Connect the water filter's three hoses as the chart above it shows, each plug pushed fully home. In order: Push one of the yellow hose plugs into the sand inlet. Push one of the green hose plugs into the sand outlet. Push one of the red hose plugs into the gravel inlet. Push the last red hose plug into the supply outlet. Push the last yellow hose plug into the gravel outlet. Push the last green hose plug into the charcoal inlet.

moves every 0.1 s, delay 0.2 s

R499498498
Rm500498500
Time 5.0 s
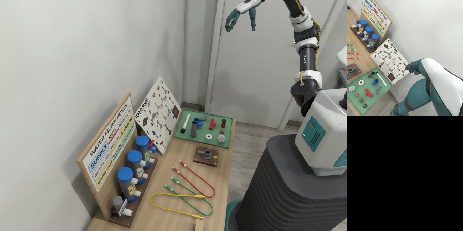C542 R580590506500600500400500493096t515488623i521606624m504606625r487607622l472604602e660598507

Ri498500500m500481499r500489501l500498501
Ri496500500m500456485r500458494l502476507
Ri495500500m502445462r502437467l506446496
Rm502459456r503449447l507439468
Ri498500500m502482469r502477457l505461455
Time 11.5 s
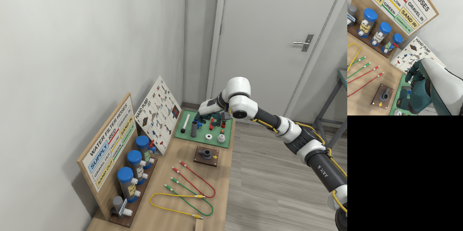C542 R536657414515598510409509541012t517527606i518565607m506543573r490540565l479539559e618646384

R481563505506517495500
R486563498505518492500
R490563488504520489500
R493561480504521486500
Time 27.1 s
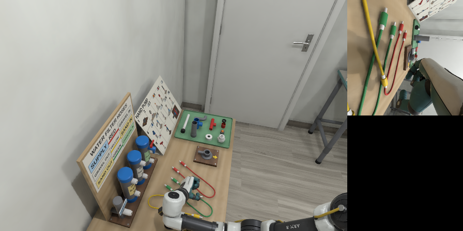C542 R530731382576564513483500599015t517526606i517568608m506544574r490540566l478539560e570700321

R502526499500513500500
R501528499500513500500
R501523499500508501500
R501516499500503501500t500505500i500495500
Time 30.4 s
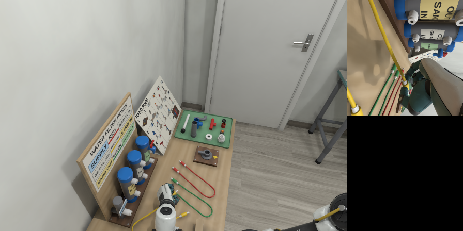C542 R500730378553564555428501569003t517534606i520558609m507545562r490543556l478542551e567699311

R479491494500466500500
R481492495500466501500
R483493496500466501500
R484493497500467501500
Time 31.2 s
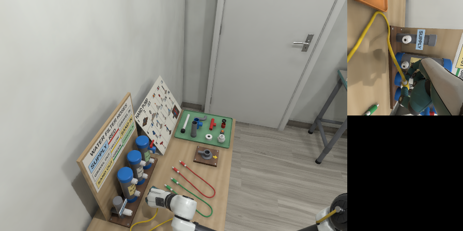C542 R481725375487565575402501482002t517534606i520558609m507545562r490543556l478542551e580706312

R496497498499466500500
R498499499499465500500
R500499500499465500500
R503500501499466500500
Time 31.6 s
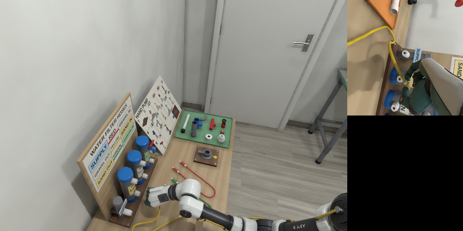C542 R476724374454564562420501440002t515534606i520558609m507545562r490543556l478542551e585706326

R505500501499469500500
R505500501499474500500
R505500500499480499500
R504500499499488499500
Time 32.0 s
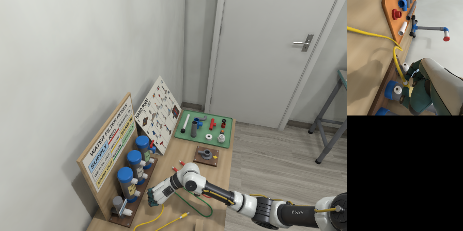C542 R475724374431564535455500411002t515535606i520558609m507545562r490543556l478542551e588700344

R502499499t502508496i500489493
R501499499500498500500t502505498i500493495
Ri501492495
hold
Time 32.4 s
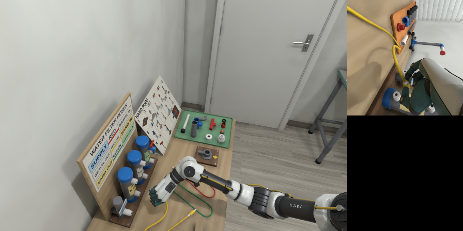C542 R476725373426564521473500404002t514534606i519558609m507545562r490543556l478542551e586696350

hold
hold
hold
R501498499
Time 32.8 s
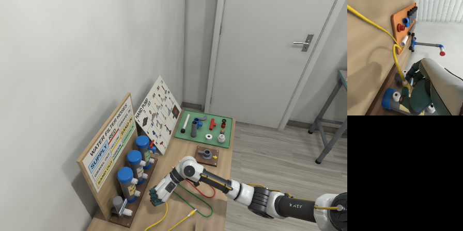C542 R476725373426564520474500404002t515534606i519558609m507545562r490543556l478542551e586696350

hold
R499501500500501498500t500506497i502491495
R494508502499501495500
R488515504498502493500i501490495
R484520506497502491500
R483518506498502491500t501508496i501489494
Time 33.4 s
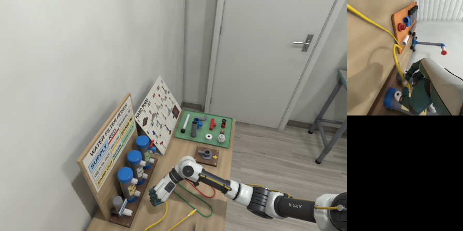C542 R475727374428566520473500404002t515534606i520558609m507545562r490543556l478542551e583695349

R485510505499501494500t502509495i503487492
R489503502t502511494i503486491
R493499501
R494497501i501488492
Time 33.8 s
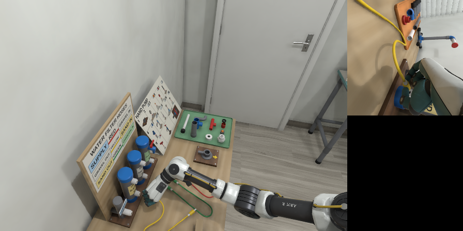C542 R469735377436574520471500404002t514534606i518558609m507545562r490543556l478542551e570689348

R494497501t502506497i501491495
R495498500t502505498i502492495
Ri502491495
R498497499t501507496i502490494
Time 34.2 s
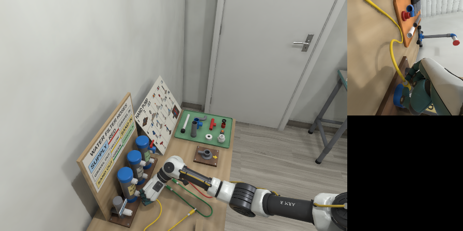C542 R466735378437575520471500404002t514534606i518558609m507545562r490543556l478542551e566685347

Rt501509496i502489494
Rt501510495i502488493
Rt502512494i502486492
R497498499t503517490i503482487m500500501
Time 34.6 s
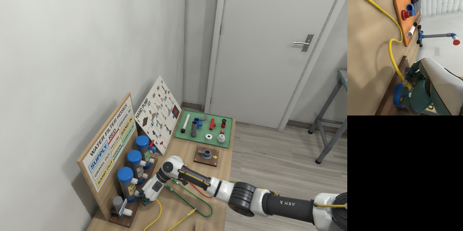C542 R465735378437575520471500404002t515534606i519558609m507545562r490543556l478542551e565684347

R495497500t503518490i503481487
R494496500500500500500
R493496501
R491496501
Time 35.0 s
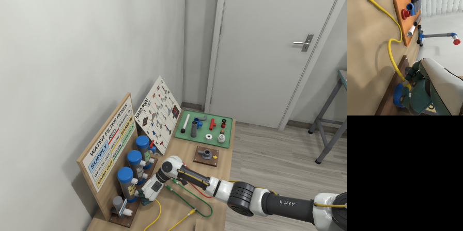C542 R465735378437575520471500404002t515534605i518558608m507545563r490543556l478542551e564683347

R490496501
R489495501
R488495502t504517491i503482489m500500499
hold
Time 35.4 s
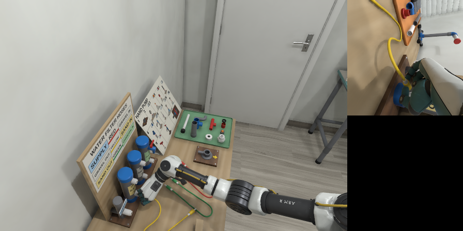C542 R464735378437575519471500404001t516535604i519557607m507545563r490543556l478542551e561680348

R490494501
hold
hold
R498495499
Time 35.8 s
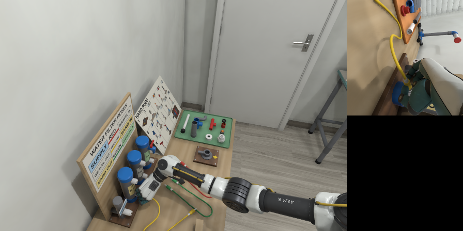C542 R462735379437575519471500404000t518536603i519557607m507545562r490543556l478542551e558677348

R500496499
R502497498
R504498498
hold
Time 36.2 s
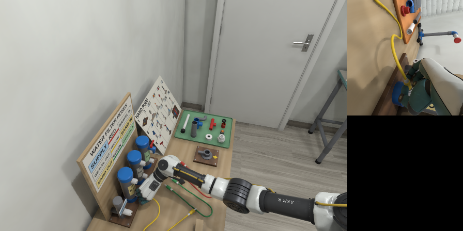C542 R462735379437575519471500404000t518536604i519557607m507545562r490543556l478542551e559679348

Rt502514493i503483489
Rt501510496i502486492l500500499
Rt501506498i502490495r499500499
Rt501508497i501488493r499500500
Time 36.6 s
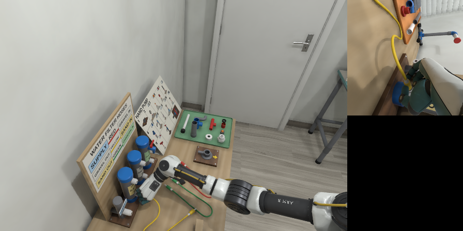C542 R462735379437575520471500404000t517536604i519557608m507545562r490543556l478542551e561680348

Rt502511495i501486491l501500500
R500499499t503513494i502484490
R498498500t503510496i503488493
Rt501504499i501495498l499500500
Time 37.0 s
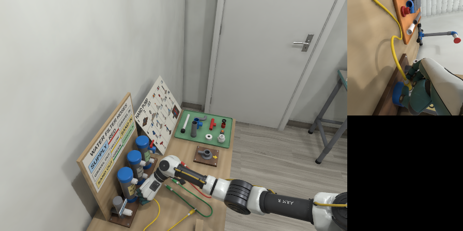C542 R463735378437575520471500404001t516536605i518557608m507545562r490543555l478542550e561681348

Rt499499500i499501500
Rt499496501i497503500
Rt500495501i499505500l501500500
Rt500490502i498511499m500499504r500498503l501500502
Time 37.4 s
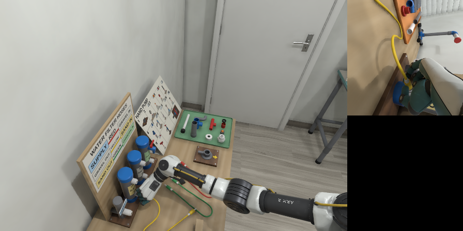C542 R462736379437575520471500404001t516535604i520557609m507545562r489543556l477542550e560679348

R501497498t501494501m500498507r500499503l501499504
Ri499505499m500499508r501498506l501498506
Rm500499507r500499503l501499503
R506491498m500500505r501497504l501498504
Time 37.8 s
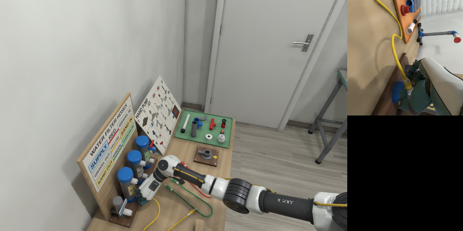C542 R462735379437575520471500404014t516526606i518567608m507544566r490542558l478541552e560679348

R512483497r500498503
R520477500501504501500r500499503l501499503
R524476504501509502500
R529477508501513503500r500501501
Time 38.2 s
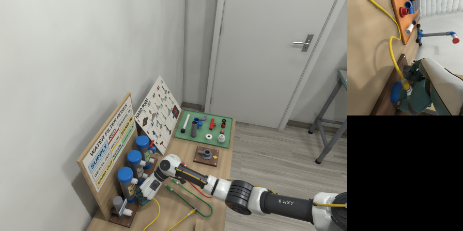C542 R464732379437575520471500404014t517526606i518568607m507543573r490539563l478539557e563683348

R535485516502519504500r500501501l500500501
R542495523503525506500r500501501
R543507524504526506500
R538514522504523506500r500500501
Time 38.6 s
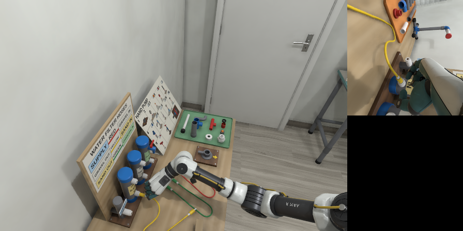C542 R475724383439572533454501411014t517526606i518568607m507543574r490540565l479539559e582694350

R527516517503518504500
R518514511503512503500
R509508504502506502500
hold
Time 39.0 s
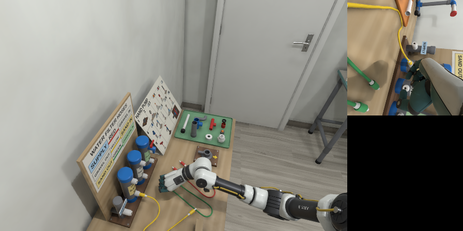C542 R490729393448566554428500430014t517526606i518568607m507543574r490540566l479539560e602701349

hold
R500510500500504500500
R499522500501506500500
R498531498501507500500
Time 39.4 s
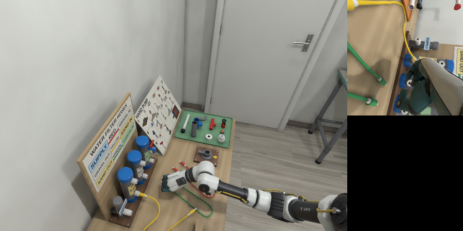C542 R493731394449565557425500434014t517526606i518568607m507543574r490540566l479539560e605702348

R498532498501507500500
R499527498500506500500
R500519499t500505500i500495500
R501509499
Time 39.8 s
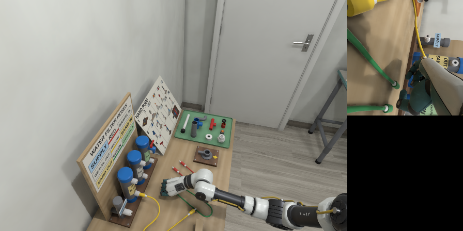C542 R492743395455564562419500441014t517526606i518568607m507543574r490540566l479539560e601705341

hold
Ri501495500
hold
R502503499t501501500i501495500
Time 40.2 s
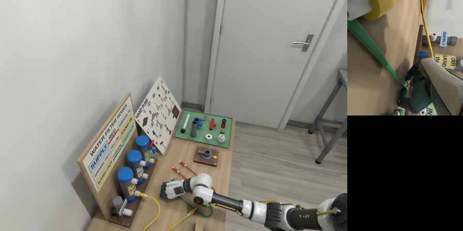C542 R492747395456564563418499443008t517531606i517565608m507543574r490540566l479539560e600705339

Rt501502500i501495500
Rt501503500
Rt500499500i500499499
Rt501504498i501494497m500500499r500500499l500501499
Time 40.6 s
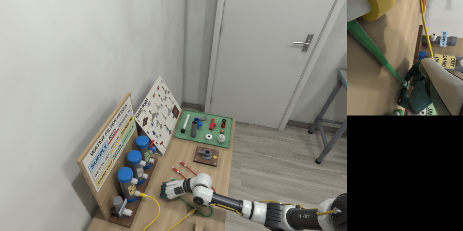C542 R492747395456564563418499443006t517532606i518562608m507543574r490540566l479539560e600705339

Rt501510495i502489494m500500497r500500497l501500497
Rt502514493i503486492
Rt502512494i503487493m500500497r500500497l501501497
Rt502512494i503486493m500500497r500500497l501500497
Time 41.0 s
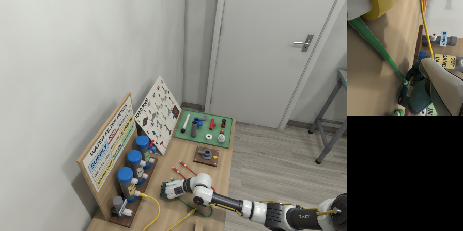C542 R492747395456564563418499443003t517534605i518561607m507543572r490540565l479539558e600705339

Rt501512495m500500497r500500497l500500498
Ri500485493m500500497r500500497l500500498
Ri498486492m500500497r500500497l500500498
hold
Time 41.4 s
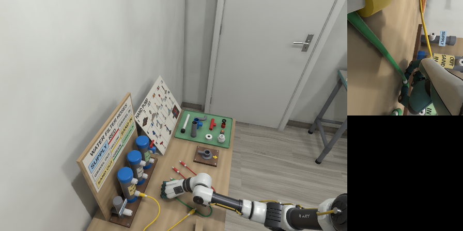C542 R491746395456563563418499443001t518536604i523560607m507543568r490540561l479539555e599705340

Rt504512494i498486491m500500497r500501498l500501498
R503505499
R501499500501500499500t504511495m500501498
R498495501501501500500t501506497i502493497m500500501
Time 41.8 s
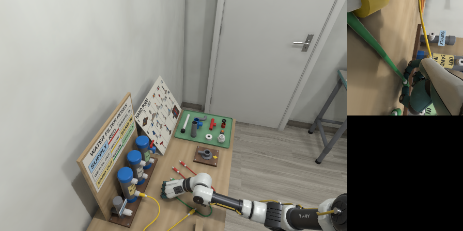C542 R491746395456564563417498444001t516536605i522560608m507544565r491540558l479540553e599705340

Rt498501499i505500500r500499501l500499501
Rt497498500i504503500
Rt498496501i502505500
Rt499493501i500508500m500500503r500500502l500500502
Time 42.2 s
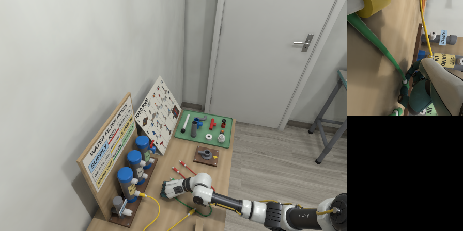C542 R491747395457564563417499444002t518535605i521560608m507544565r491540558l479540552e599705339

Rt500493501i496508500m500500506r500500503l501499502
Rm500500506r500499503l501500505
R500498499t501498500i496501500m500500505r500500502
R500492499i498499500m500500503r499501504
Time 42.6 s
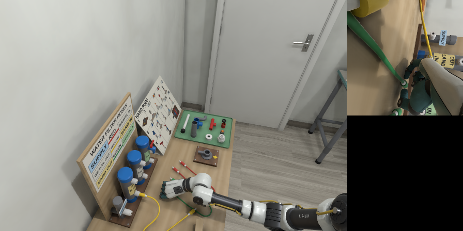C542 R491746395457564564417499444012t516528606i522568608m507543568r491540560l478539554e599705339

R500483499i499498500m500500502l500500502
R502474500500497500500r500501503
R505469500500493500500m500500501
R506470501500492499500r500500501
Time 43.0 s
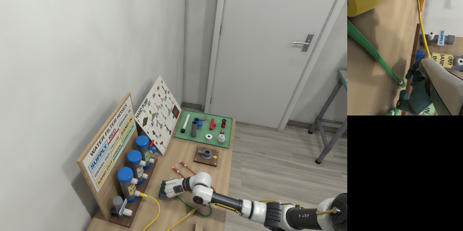C542 R491744395457564564417499444015t517526606i518569608m507543573r490540564l479539558e600705340

R505476501500492499500
R502485500
R501493499
hold
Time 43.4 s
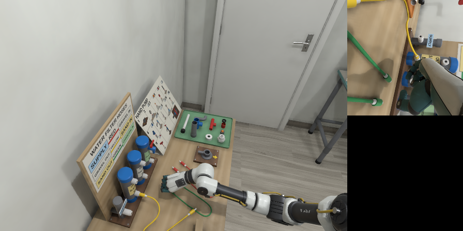C542 R493733396451564559423500436014t517526606i518568608m507543574r490540566l479539559e604702347

hold
R498509499
R496521498500502500500
R495530497500503500500
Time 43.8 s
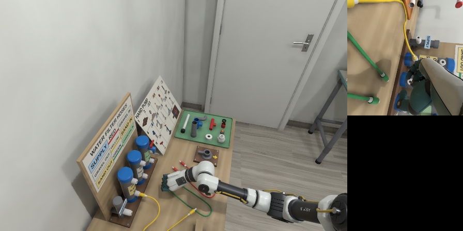C542 R493732396450564558424500435014t517526606i518568608m507543574r490540566l479539559e604702348

R495531497501503500500
R497527498
R499519498500501500500t501505500i500495500
R501508499
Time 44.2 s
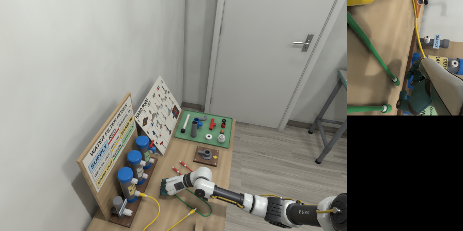C542 R491743395452564560422500437014t517526606i518568608m507543574r490540566l479539559e600704343

R501502499i500495500
Ri501495500
hold
R502502499t501502500i501495500
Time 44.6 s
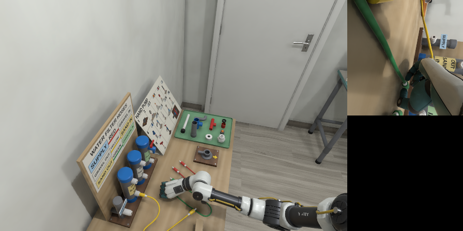C542 R490747395452564560421500438009t517530606i518564608m507543574r490540566l479539559e599704342

Rt500503500i500495500
Rt500503500i500495500
Rt501501499i501498499
Rt501506497i501492496m500500498r500501498l500500498
